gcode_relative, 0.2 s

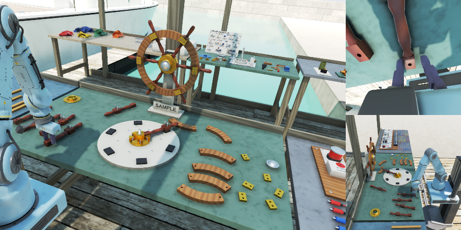R 376 162 28, 0 0 -100, -11 -99 0, 34. Base. Camera -250 -608 651, 84 26 -48, 34 -94 8

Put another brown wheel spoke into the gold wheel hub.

G91 G1 X0.0 Y0.0 Z0.0 A0.0 B0.0 C0.3 S1.3
